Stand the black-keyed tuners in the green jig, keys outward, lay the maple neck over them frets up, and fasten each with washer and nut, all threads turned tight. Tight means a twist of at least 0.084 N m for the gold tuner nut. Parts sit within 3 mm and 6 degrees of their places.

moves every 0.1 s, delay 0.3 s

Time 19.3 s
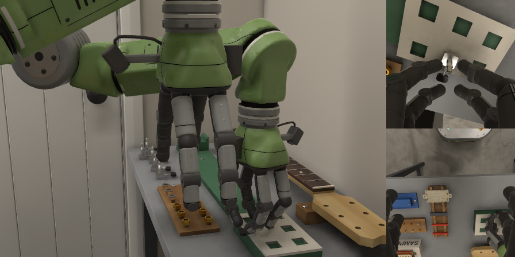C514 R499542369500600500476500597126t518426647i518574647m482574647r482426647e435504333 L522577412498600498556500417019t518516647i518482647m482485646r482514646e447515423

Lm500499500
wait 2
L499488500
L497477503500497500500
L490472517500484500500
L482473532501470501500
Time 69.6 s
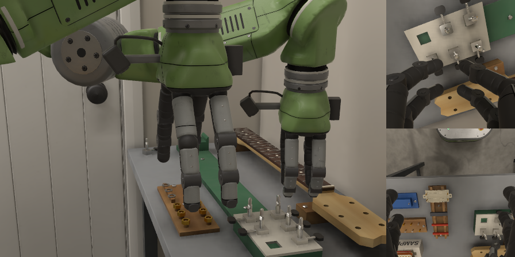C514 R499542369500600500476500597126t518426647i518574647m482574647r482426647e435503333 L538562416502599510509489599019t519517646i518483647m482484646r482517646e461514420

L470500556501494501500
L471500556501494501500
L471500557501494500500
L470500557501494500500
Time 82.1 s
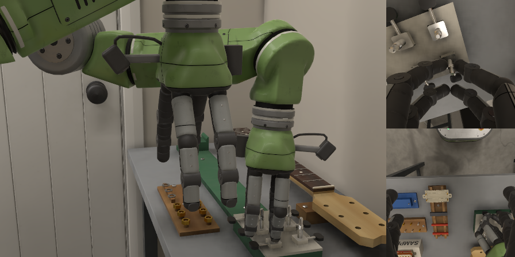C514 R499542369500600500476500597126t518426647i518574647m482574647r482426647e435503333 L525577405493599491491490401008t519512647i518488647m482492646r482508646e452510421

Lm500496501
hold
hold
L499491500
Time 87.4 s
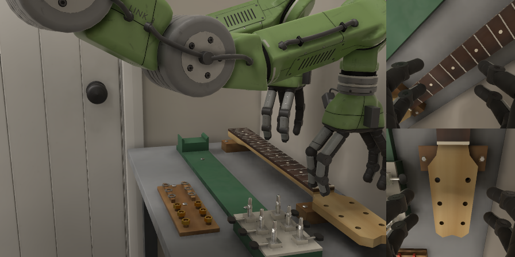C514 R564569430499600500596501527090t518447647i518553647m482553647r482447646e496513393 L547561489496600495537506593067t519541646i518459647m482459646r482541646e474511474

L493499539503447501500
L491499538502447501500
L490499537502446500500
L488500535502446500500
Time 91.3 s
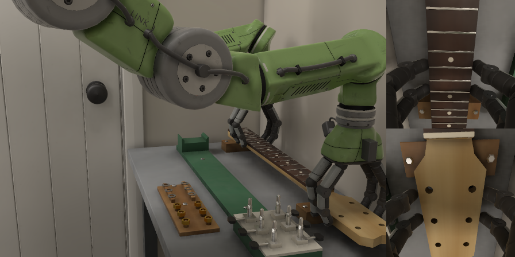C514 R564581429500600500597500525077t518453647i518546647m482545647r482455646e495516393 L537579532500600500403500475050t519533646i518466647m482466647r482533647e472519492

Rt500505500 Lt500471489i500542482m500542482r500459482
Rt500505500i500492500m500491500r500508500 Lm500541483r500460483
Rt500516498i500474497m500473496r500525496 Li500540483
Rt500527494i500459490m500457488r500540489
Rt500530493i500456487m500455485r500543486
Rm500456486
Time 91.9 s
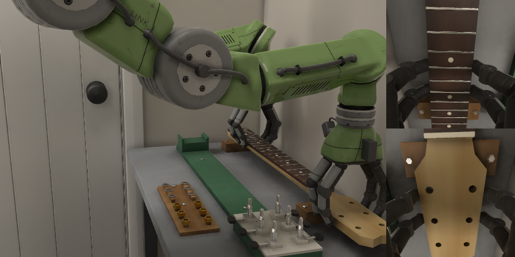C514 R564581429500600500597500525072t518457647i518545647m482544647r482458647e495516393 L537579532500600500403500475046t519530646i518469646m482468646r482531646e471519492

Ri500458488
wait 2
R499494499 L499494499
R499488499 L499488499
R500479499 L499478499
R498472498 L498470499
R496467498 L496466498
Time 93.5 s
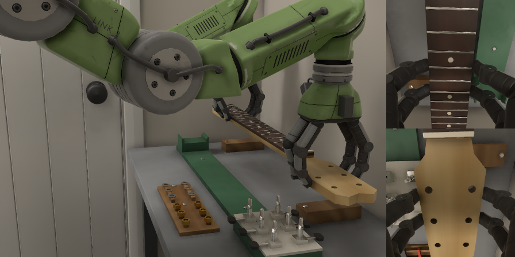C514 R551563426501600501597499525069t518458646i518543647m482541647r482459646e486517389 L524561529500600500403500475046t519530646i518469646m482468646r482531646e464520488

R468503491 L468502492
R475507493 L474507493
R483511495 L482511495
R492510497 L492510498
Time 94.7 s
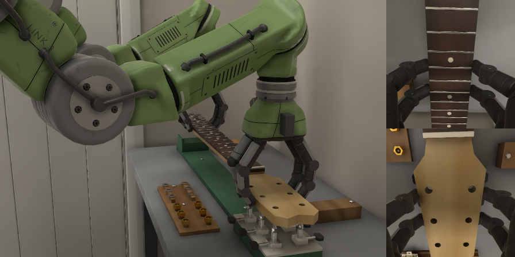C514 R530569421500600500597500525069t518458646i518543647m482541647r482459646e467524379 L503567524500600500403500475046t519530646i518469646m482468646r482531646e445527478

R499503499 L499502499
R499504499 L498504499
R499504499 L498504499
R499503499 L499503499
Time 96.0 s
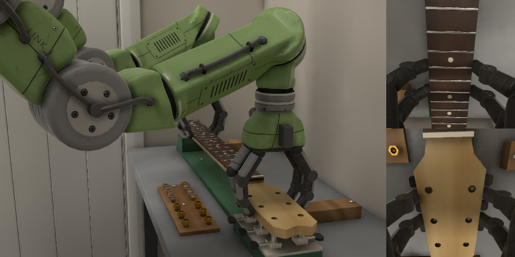C514 R530573421500600500597500525069t518458646i518543647m482541647r482459646e466525379 L503571523500600500403499475046t519530646i518469646m482468646r482531646e445528478

R499505499 L498504499
R499502499 L499502499
L499500499
R499500499
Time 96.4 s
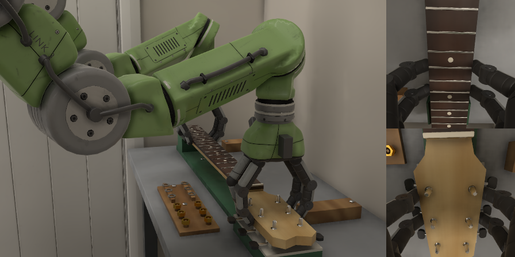C514 R530577421500600500597500525069t518458646i518543647m482541647r482459646e466526379 L503575524499600500403499475046t519530646i518469646m482468646r482531646e444529477

hold
hold
R499499499t500523496i500467493m500466492r500533492 L499499499t500479493i500531489m500532489r500469489
Rt500508499i500488499m500488499r500512499 Lt500493498i500511498m500511498r500489498
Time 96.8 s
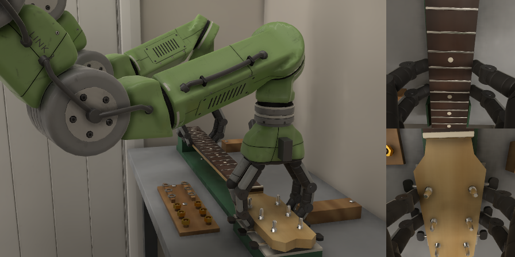C514 R530578421500600500597500525069t518458646i518543647m482541647r482459646e466527379 L503576524500600500403500475046t519530646i518469646m482468646r482531646e444529477

Rt500499500i500501500m500501500r500499500 L499499499t500501500i500499500m500499500r500501500
Rt500499500i500501500m500501500r500499500 Lt500501500i500499500m500499500r500501500
Rt500498500i500501500m500501500r500499500 Lt500501500i500499500m500499500r500501500
Rt500498500i500502500m500501500r500498500 Lt500502500i500498500m500499500r500501500
Rt500495500i500505500m500505500r500494500 Lt500506500i500495500m500495500r500505500
Rt500492500i500509500m500511500r500489500 Lt500508500i500492500m500492500r500509500
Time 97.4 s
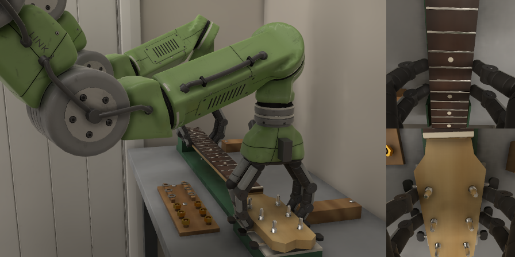C514 R530578421500600500597500525074t518455646i518545647m482544647r482457646e466527379 L503576524500600500403500475050t519532646i518466646m482466646r482533646e444530477

Ri500506500m500508500r500492500 Li500494500m500494500r500507500
hold
Rt500499500
hold
hold
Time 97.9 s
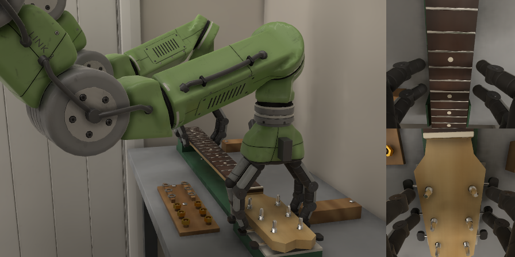C514 R530578421500600500597500525089t518448647i518552647m482552647r482448647e466527379 L503576524500600500403500475064t519540646i518460647m482459646r482540646e444529477

hold
R499491499 L499492499
R499482499 L499483499
R499474499 L499470499
R499470499 L499461499
R499474499 L500460499
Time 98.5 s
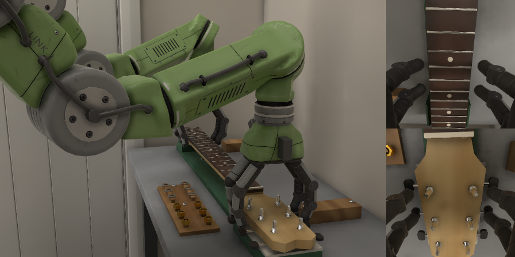C514 R530577421500600501597500525090t518447647i518553647m482553647r482447647e466526379 L503575524500600500403500475066t519541646i518459646m482459646r482541646e444529477

R499483499 L500465499
R500492499 L499475499
L499484499
hold
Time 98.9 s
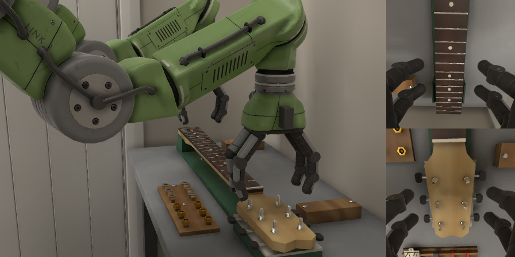C514 R530565421501600501597499525090t518447647i518553647m482553647r482447647e467523379 L503560523500600500403500475066t519541646i518459646m482459646r482541646e446524479

L500497500
hold
L499499499
hold
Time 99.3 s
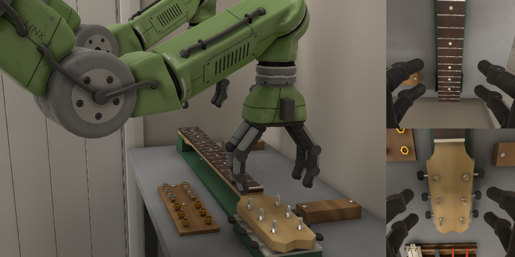C514 R530563421500600500597500525090t518447647i518553647m482553647r482447647e468522380 L503552523500600500403500475066t519541646i518459646m482459646r482541646e447517479

Rt500497501i500503501m500503501r500497501
Rt500490501i500510501m500510501r500490501
Rt500484501i500517501m500516501r500483501
Rt500484500i500517499m500517499r500483499
Rt500491500
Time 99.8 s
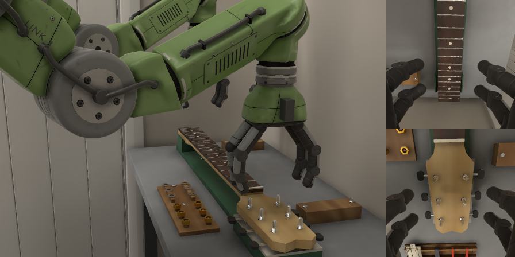C514 R530563421500600500597500525091t518446647i518553647m482554647r482447647e468522380 L503552523500600500403500475066t519541646i518459646m482459646r482541646e447517479

Rt500495499i500505499r500495499
Rt500497499
Rt500498499
R498499500500498500500t500505500i500497500m500497500r500503500 L499498499
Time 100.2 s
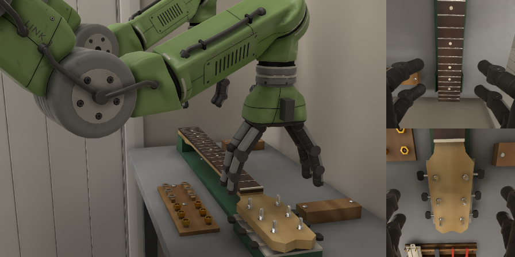C514 R530563421500600500597500525126t518428647i518572647m482572647r482428647e468522380 L503552523500600500403500475066t519541646i518459646m482459646r482541646e447517479

R495501506500492500500t500511500i500491500m500492500r500509500 L500492501500501500500
R490503514500483500500t500512500i500488500m500488500r500512500 L504486506500503500500
R483506526500470500500t500509500i500489500m500489500r500512500e499501502 L513485520500509500500e516479515
R476509537500458500500t500507500i500489500m500489500r500511500e497499509 L521489533500516500500
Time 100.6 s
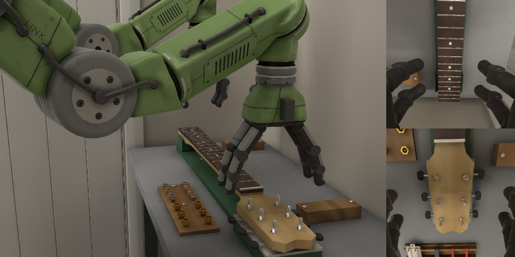C514 R530563421500600500597500526126t518427647i518573647m482573647r482427647e468522380 L503552523500600500403500475066t519541646i518459646m482459646r482541646e447517479

R472510544500452500500t500505500i500489500m500489500r500511500 L523500535500517499500
R470511547500451500500t500505500i500489500m500489500r500512500 L519510530501514499500
R469511547501450500500t500505500i500489500m500489500r500511500 L511513517501508499500
R468511546501451500500t500507500i500489496m500489496r500512495 L503511505501504499500
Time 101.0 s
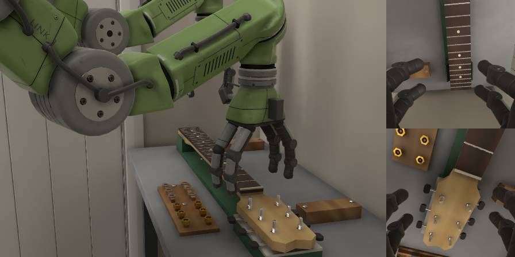C514 R523566432500600500576500565103t518441647i518559647m482559647r482441647e467521383 L509546532499600499401499489066t519541646i518459646m482459646r482541646e453509486

R470514539501457500500t500508499i500489492m500489491r500512490 L499506499
R474517531501465501500t500509499i500488486m500488486r500512485
R484517518501479501500t500509496i500488487m500489488r500511488
R494514508501491500500t500509492i500489491m500489492r500511493
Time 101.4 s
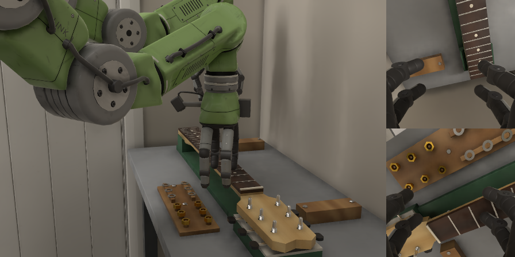C514 R510571453501600499511501599082t518447647i518546646m482545646r482455646e466521390 L514552541499600499400499503066t519541646i518459646m482459646r482541646e459510492

R498508502501497500500t500509489i500490496m500490496r500511497
R499502499t500512488i500490499m500491499r500511500
Rt500510492i500488500m500488500r500511500
Rt500508495i500493500m500495500r500505500
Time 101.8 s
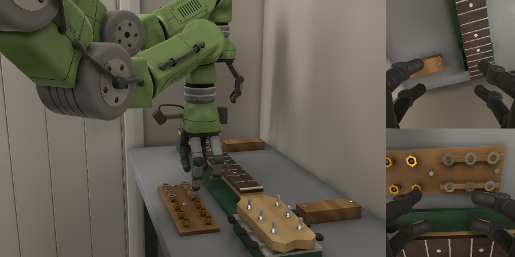C514 R502578463500600499475501597055t518459643i518530632m482530632r482471631e465521395 L514552541500600500400500503066t519541646i518459646m482459646r482541646e458511491

Rt500506499i500495500m500495500r500505500
Rt500505500i500497500m500496500
Rt500507500
Rt500507500i500498500
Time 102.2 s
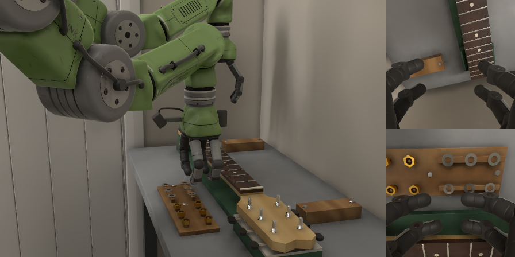C514 R502579463500600500475500597030t518472631i518518631m482519631r482482631e465522395 L514552541500600500400500503066t519541646i518459646m482459646r482541646e458511491

Rt500506500
Rt500505500
Rt500501499i500497499m500497499r500503499
Rt500502500i500499500m500500499r500501500
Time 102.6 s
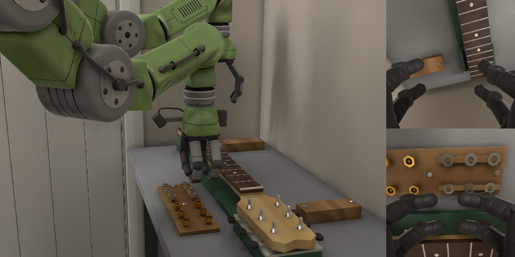C514 R502579463500600500475500597020t518480631i518515631m482515631r482485631e465522395 L514552541500600500400500503066t519541646i518459646m482459646r482541646e458511491

Ri500501500
Rt500502500i500501500m500501500r500499500
hold
hold
R500506499
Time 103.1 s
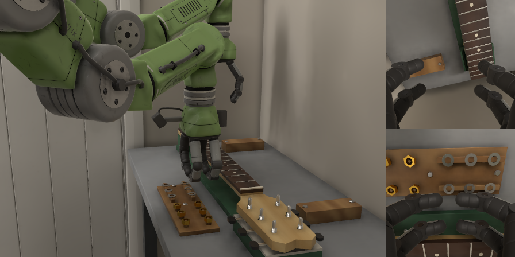C514 R502579463500600500475500597014t518485631i518514630m482514630r482486631e465522395 L514552541500600500400500503066t519541646i518459646m482459646r482541646e458511491

R501513498
R501516498
R501516498
R500512498
R499507499
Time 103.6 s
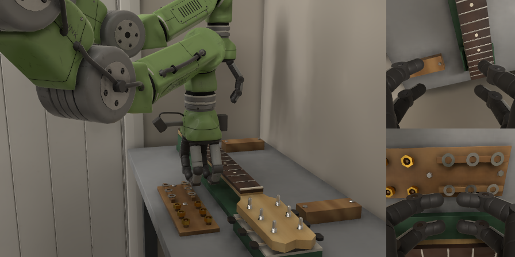C514 R503582463500600500475500597013t518485631i518514630m482514630r482486631e465522395 L514552541500600500400500503066t519541646i518459646m482459646r482541646e458511491

hold
R499501499
hold
Ri500501501
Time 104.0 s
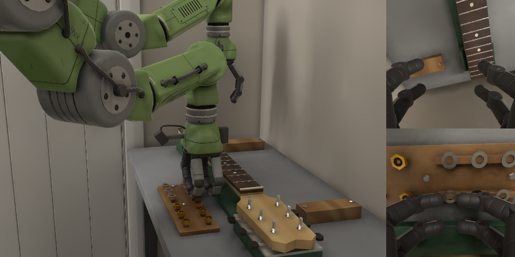C514 R503588462500600500475500597013t518486630i518514630m482514630r482486631e465523395 L514552541500600500400500503066t519541646i518459646m482459646r482541646e458511491

Rt500502501i500498501m500498500r500503500
Rt500504501i500496501m500495500r500505500
hold
Rt500499500i500501500m500495500r500505500
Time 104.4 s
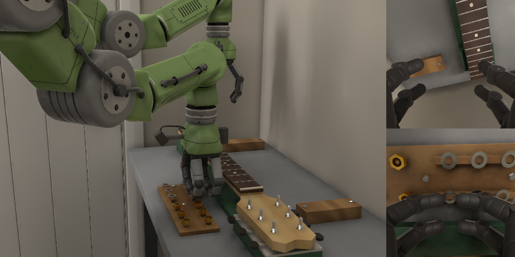C514 R503588463500600500475500597013t518486630i518514630m482514630r482486631e465523395 L514552541500600500400500503066t519541646i518459646m482459646r482541646e458511491

Ri500500499m500495500r500505500
Rm500495500r500505500
Rm500498500r500502500
Rt500502499i500497499m500498498r500502498
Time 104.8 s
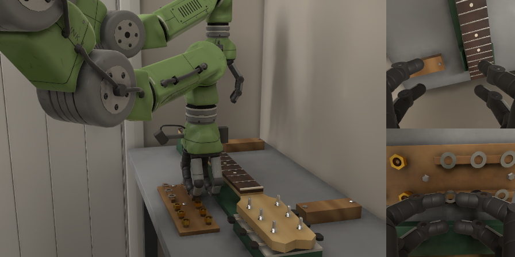C514 R503587463500600500475500597010t518487631i518513631m482510630r482490631e466523395 L514552541500600500400500503066t519541646i518459646m482459646r482541646e458511491

Rt500504499i500495498m500496497r500504496
hold
Ri500494498r500504498
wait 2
R499499498
R499497498
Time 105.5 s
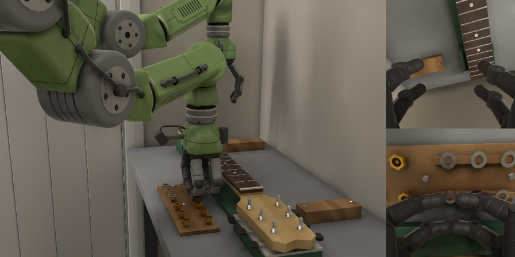C514 R503588463500600500475500597010t518487630i518513630m482506630r482494630e465523395 L514552541500600500400500503066t519541646i518459646m482459646r482541646e458511491

R500493499
R500489499
R499483499
R500477497500501500500
R507467489500505500500
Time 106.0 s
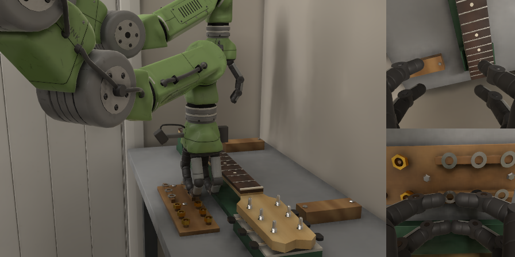C514 R503586462500600500475500597010t518487631i518513630m482506630r482494630e465523395 L514552541500600500400500503066t519541646i518459646m482459646r482541646e458511491

R515462477500511500500
R524473462499519500500
R532488450499525500500
R536496444500528501500
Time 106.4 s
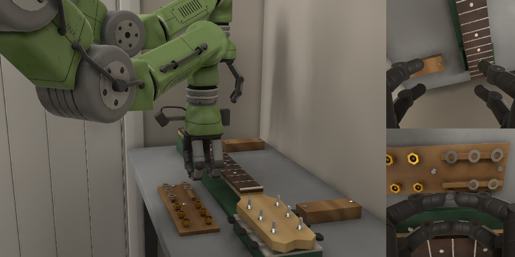C514 R504576461500600501478500598010t518487631i518513630m482506630r482494630e465521394 L514552541500600500400500503066t519541646i518459646m482459646r482541646e458511491

R536499444499529500500
R535500445499529500500
R534500445499528500500
R533501446499527500500
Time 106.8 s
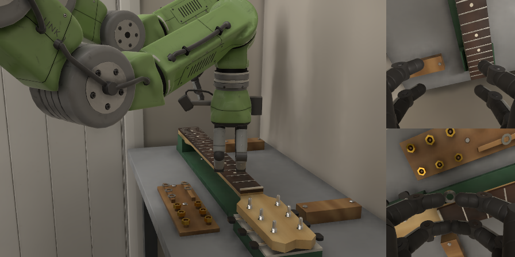C514 R518568441500600501512499599010t518487631i518513630m482506630r482494630e466521385 L514552541500600500400500503066t519541646i518459646m482459646r482541646e458511491

R530502450499526499500
R525505458499522499500
R519508468499516500500
R511510480499510500500
